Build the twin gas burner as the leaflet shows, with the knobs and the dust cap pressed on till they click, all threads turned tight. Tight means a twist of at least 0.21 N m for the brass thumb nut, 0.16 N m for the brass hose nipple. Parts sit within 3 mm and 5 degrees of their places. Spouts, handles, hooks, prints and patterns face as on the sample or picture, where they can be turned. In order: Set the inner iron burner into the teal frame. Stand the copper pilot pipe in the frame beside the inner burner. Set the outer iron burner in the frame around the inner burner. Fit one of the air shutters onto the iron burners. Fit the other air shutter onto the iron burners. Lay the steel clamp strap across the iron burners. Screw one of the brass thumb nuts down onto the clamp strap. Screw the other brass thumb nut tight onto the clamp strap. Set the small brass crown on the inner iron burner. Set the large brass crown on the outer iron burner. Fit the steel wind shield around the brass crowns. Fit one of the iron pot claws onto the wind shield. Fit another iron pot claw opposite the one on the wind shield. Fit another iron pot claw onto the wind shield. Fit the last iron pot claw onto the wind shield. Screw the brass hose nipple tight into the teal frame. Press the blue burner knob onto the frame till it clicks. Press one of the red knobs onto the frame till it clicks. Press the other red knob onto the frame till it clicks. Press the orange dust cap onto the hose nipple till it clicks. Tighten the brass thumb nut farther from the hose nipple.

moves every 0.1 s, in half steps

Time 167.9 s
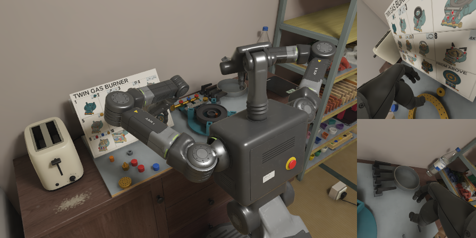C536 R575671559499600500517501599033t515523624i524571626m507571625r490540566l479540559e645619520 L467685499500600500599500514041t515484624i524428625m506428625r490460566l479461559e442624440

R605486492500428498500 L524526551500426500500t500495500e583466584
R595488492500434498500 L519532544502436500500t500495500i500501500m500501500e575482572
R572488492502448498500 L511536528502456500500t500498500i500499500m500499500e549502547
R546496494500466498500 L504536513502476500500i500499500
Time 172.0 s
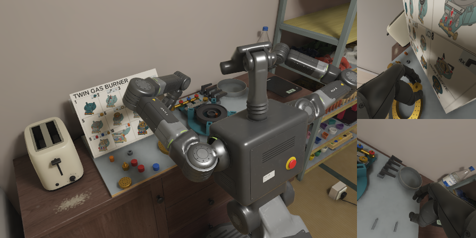C536 R594669558500600500470500596033t515523624i524571626m507571625r490540566l479540559e669645502 L471688509500600500585500552018t515469624i523437625m506435625r490459556l478458551e458619455

L548432539500516500500e559454521
L567460558500526500500
L570486563500534500500
L562498562500538500500e546528539
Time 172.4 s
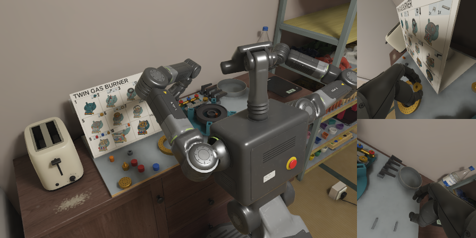C536 R594670558500600500470500596033t515523624i524571626m507571625r490540566l479540559e669645502 L483679520500600499593500537018t515469624i523437625m506435625r490457556l478458551e471614462

L549498555502540500500e527540533
L538498547502540500500e518542525
L535496545502540500500e514542523
L533496544502538500500e519536522
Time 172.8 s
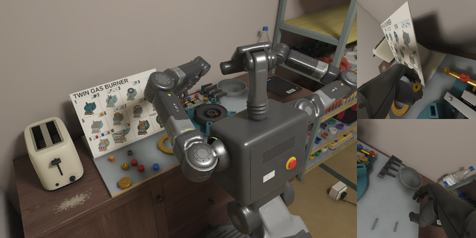C536 R594669558500600500470500596033t515523624i524571626m507571625r490540566l479540559e669645503 L492678531500600500600500510018t515469624i523437625m506435625r490457556l478458551e475622467

L533498544502538500500e521526518
L533498544502540500500e522522516
L533508542500540500500e520530516
L529516542500536498500
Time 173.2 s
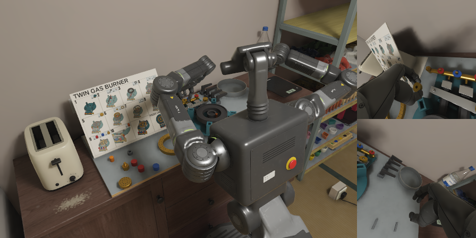C536 R594669558500600500470500596033t515523624i524571626m507571625r490540566l479540559e669645502 L499679541500600499598500482018t515469624i523437625m506435625r490457556l478458551e479627471

L521528530502526498500
L512536514502514500500e505536509
L504526503502506500500t500485495i499507498m500509496e497534506
Lt500488496i499505498m500507497
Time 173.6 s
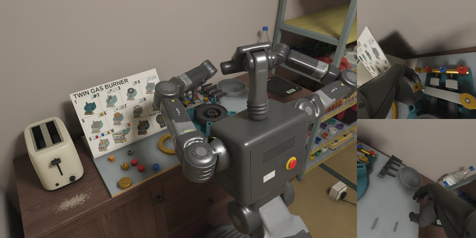C536 R594670558500600500470500596033t515523624i524571626m507571625r490540566l479540559e669645502 L502686545500600500595500469018t515470624i523437625m506435625r490457556l478458551e480634472

hold
hold
hold
L501508496
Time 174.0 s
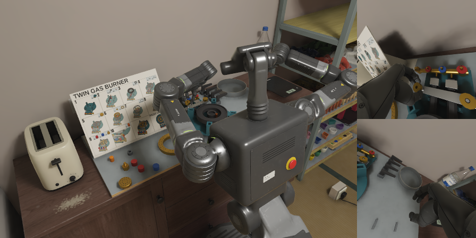C536 R594669558500600500470500596033t515523624i524571626m507571625r490540566l479540559e669645502 L502685545500600500595500469019t515470624i523437624m506435625r490457556l478458551e480634472

L501516496
L501522496
L498520498
L498512498
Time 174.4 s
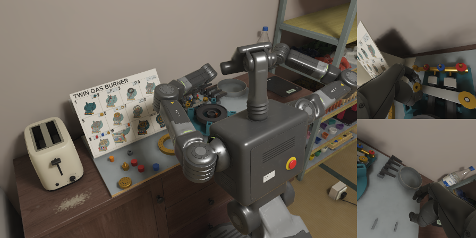C536 R594669558500600500470500596033t515523624i524571626m507571625r490540566l479540559e669645502 L502690545500600500595500469019t515470624i523437624m506435625r490457556l478458551e479636473

hold
Lt500485496m500508497
Lt501483495i499506499m500509497
Lt501481494i499507498m500510496
hold
L495498495
L495498495500522500500
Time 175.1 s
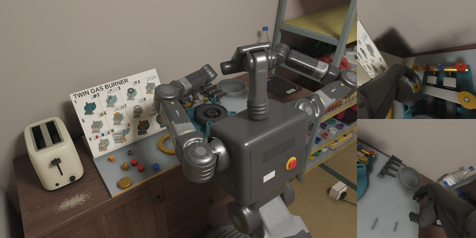C536 R594669558500600500470500596033t515523624i524571626m507571625r490540566l479540559e669645503 L502690545500600500595500469018t515470624i523438625m506436624r490457556l478458551e479637473

L495498495500564500500e437512475
L495498495500596500500
L495498495500606500500
L494498497500608500500e419508451
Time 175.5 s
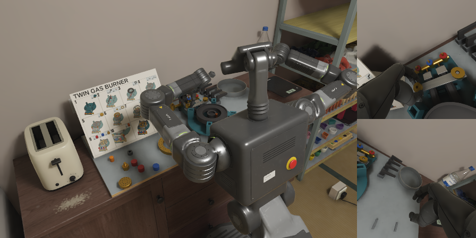C536 R594669558500600500470500596033t515523624i524571626m507571625r490540566l479540559e669645503 L502690545500600499563499423018t517470624i523437625m506436624r490457556l478458551e465639466

L494500497502608500500
L494498497502606500500t498480493m500508497
L494498499502602500500e457524466
L494498499502596500500t498487496i500505499m500505498
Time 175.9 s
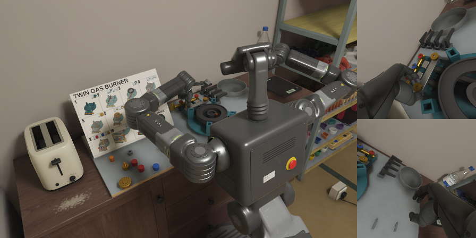C536 R594669558500600500470500596033t515523624i524571626m507571625r490540566l479540559e669645503 L502690545500600499494499400018t517470624i523437625m506436624r490457556l478458551e453642457

L494498499502590498500t500497500i500501500m500501500
L494498501502588498500t500501500i500499500m499500500
L496500501502564498500t500502500m500499500
L496500501502530498500t498502500i499499500m500498500
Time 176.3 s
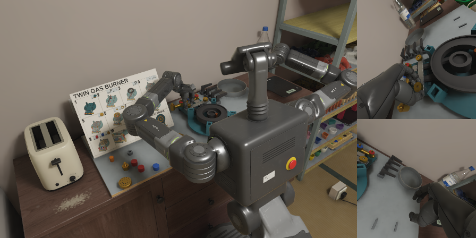C536 R594669558500600500470500596033t515523624i524571626m507571625r490540566l479540559e669645502 L502690545500600500441500419023t519473624i524435625m506435625r490457556l478458551e452649457

L503498509500508500500t498501500i499498500m500497500
L508498522t499503500i500496500m500496500
L512496524
L507496519t500499499i500498500
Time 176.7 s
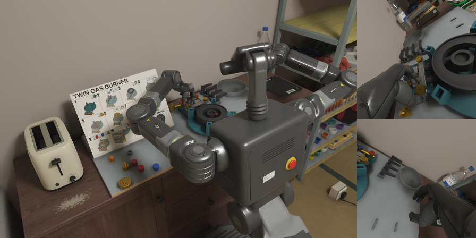C536 R594669558500600500470500596033t515523624i524571626m507571625r490540566l479540559e669646502 L502691548500600499439499421037t517483625i523432625m506431625r490457556l478458551e455649460

L503498515t499493499
L505498515t499489498
L510496514t500487498
L514496511t502486498
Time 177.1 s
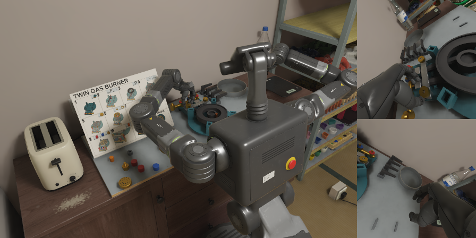C536 R593669558500600500470500596033t515523624i524571626m507571625r490540566l479540559e669646502 L503691551500600499439499421037t513483624i523431625m506431625r490457556l478458551e458649462

L517494507t505486498
L520494503t507488498
L520494500t508491499
L519496495t509495499
